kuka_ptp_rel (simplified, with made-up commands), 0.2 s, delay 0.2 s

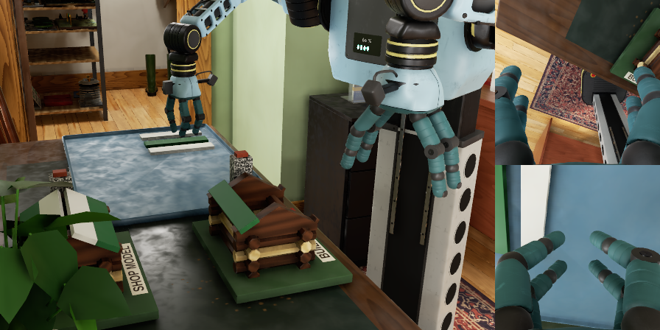R joints 67 122 -94 129 84 -64 -69, 234 -475 88, 0 0 -100, 22 98 0, 24, tips 19 -20 132, 19 20 131, -19 21 131, -19 -20 131. L joints 100 52 -90 92 -84 98 -50, 507 263 255, 0 0 -100, 0 -100 0, 112, tips 19 66 131, 19 -66 131, -19 -66 131, -19 66 131. Torso joints 696. Base. Camera 1165 617 527, -68 -64 -35, -69 72 1

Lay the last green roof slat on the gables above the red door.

R: PTP_REL {A1 0.13, A2 2.29, A3 0.09, A4 -1.41, A5 1.77, A6 -0.01, A7 -2.34}
R: GRIP(42.5)
R: SET_thumb({thumb_x 0.0, thumb_y -4.5, thumb_z 0.0})
R: SET_index({index_x 0.0, index_y 4.5, index_z 0.0})
R: SET_middle({middle_x 0.0, middle_y 4.5, middle_z 0.0})
R: SET_ring({ring_x 0.0, ring_y -4.6, ring_z 0.0})
L: PTP_REL {A1 0.02, A2 0.05, A3 0.02, A4 0.11, A5 0.01, A6 0.02, A7 0.06}
